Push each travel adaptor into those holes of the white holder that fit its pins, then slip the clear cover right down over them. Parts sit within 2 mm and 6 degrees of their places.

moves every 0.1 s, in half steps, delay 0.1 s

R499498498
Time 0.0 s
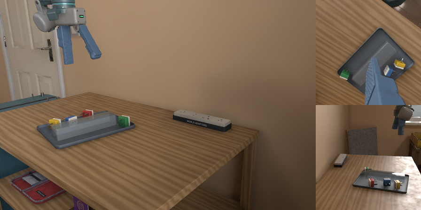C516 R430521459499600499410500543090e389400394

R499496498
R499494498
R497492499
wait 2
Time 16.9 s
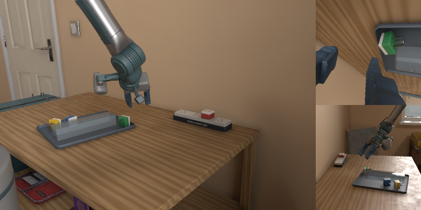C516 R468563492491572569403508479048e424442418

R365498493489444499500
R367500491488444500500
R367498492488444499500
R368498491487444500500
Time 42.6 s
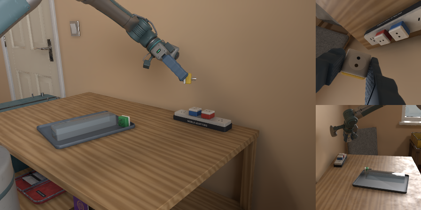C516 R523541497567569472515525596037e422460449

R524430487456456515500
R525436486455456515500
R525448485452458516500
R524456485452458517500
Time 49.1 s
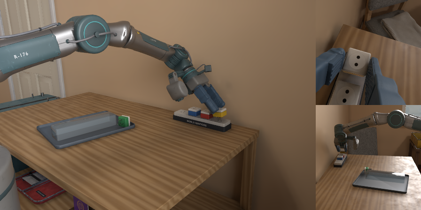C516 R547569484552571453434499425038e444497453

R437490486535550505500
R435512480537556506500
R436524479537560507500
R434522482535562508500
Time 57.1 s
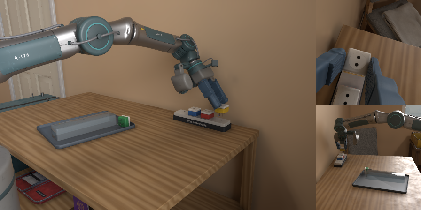C516 R549566483545579458434498425037e447500451

hold
hold
R496498498
R496502498502500499500
R493506498
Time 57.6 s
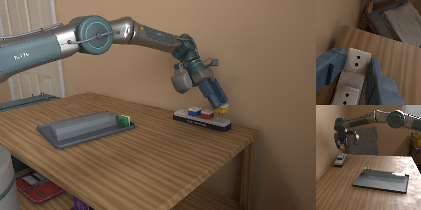C516 R549566483545579458434498425037e447499451

R492506499
R493506501
R494508500
R497510497
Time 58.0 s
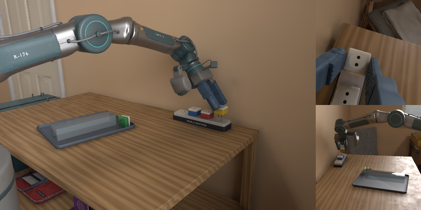C516 R549568483545579458434499425037e447498451

R497508497
R497508497
R496508498
R496508498
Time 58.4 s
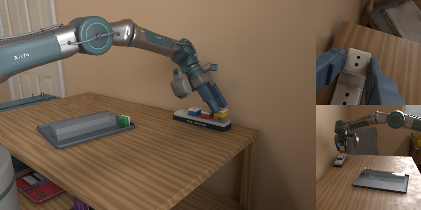C516 R549571483545579458434499425037e447500451

R496508498
R496508498
R496508498
R496508498
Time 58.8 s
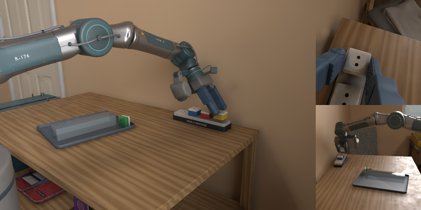C516 R549573483545579458434499425037e447501451

R496508498
R497506497
hold
hold
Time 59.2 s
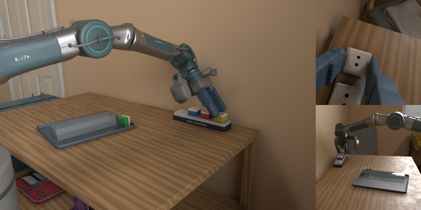C516 R549575483546579458434499425037e447502451

R497500497
R497498497500502500510
R497498497500502500508
hold
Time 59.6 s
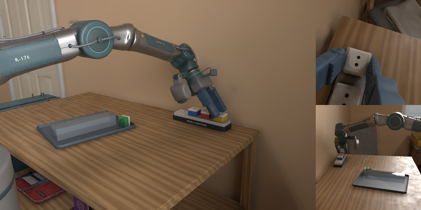C516 R549575483545579458433499426037e447502451

hold
R496494498
R492484499
R486472502
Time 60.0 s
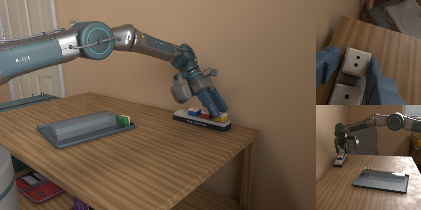C516 R549575483545579458433499426045e447503451

R481456506
R477446510503502500500
R460448509514518501500
R443462502525536504500
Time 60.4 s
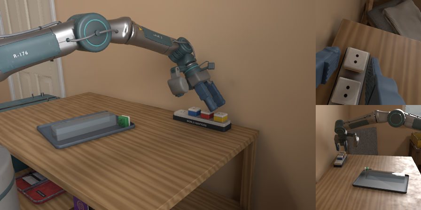C516 R546568485545579458433499426045e445496451

R436486495533550504500
R437510491533556507500
R436520490533560508500
R436518492531562510494
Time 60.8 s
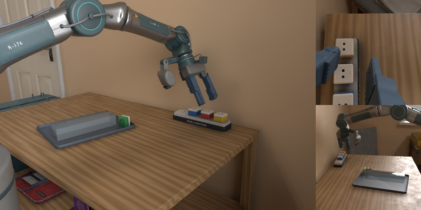C516 R534565485530588463413510452045e443486449

R434514493528564511500
R433512496525564513500
R434510498522564514500
R436506500519566515500
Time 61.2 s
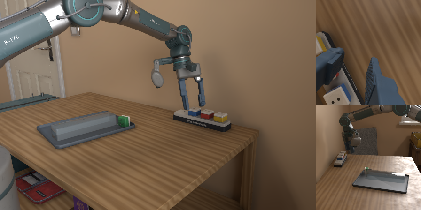C516 R523568484512595471401510492039e443479445

R436506501515566515500
R436502505513566516500
R435500508511564519500
R436496507510564520500
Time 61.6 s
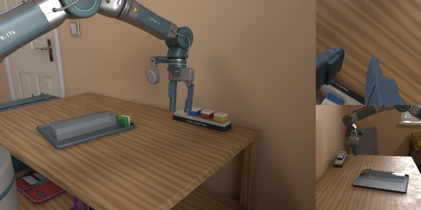C516 R508570484489598485410497544039e442474441

R439496506507566522500
R440492509504566523500
R443490513503564524500
R445490513500564524500
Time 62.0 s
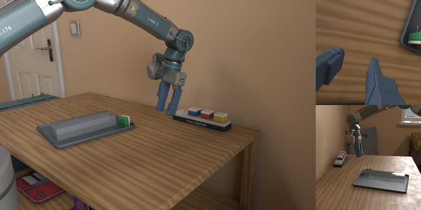C516 R497570486473596497437485576039e442470437

R448488513497562526500
R449486514497562529500
R452484516496562532500
R457482516493560533500
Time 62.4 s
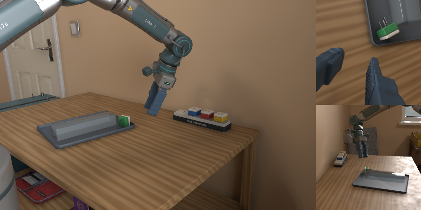C516 R485568490457589515488478597039e441466434

R459482515491558534500
R461482515491558535500
R466484515490556534500
R471490515489548533500
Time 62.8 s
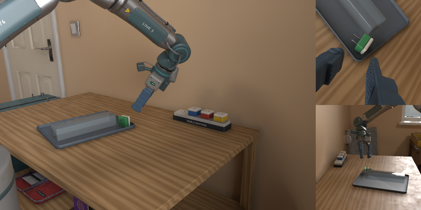C516 R477565493446578531534487593039e442464431

R483508510493530523500
R490522503497512511500
R497518499
R497506499502500499500
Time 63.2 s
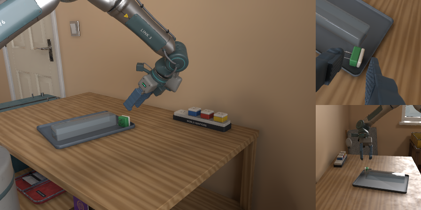C516 R473565495442571540556500583039e443465430

hold
hold
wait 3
R498498501
hold
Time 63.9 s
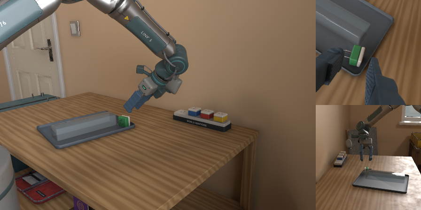C516 R473567496442571541557499582039e443466430

hold
hold
R489516498
R479536497498500501500
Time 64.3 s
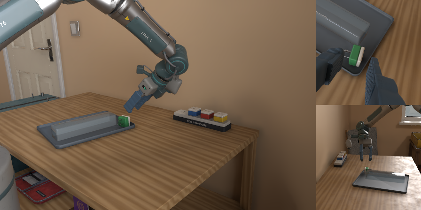C516 R473567496442571540557499582039e443466430

R472546505
R473542511
R473534511
R480522509
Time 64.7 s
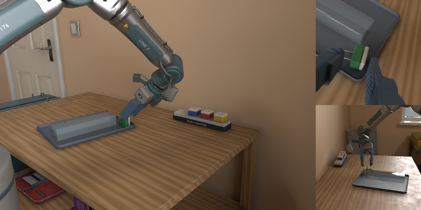C516 R469576497442571540557500582039e444469433

R486510505
R490504500
hold
hold
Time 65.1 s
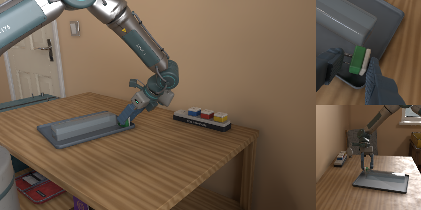C516 R466580498442571540557500582039e444470434

hold
R497498499500500500461
hold
hold
hold
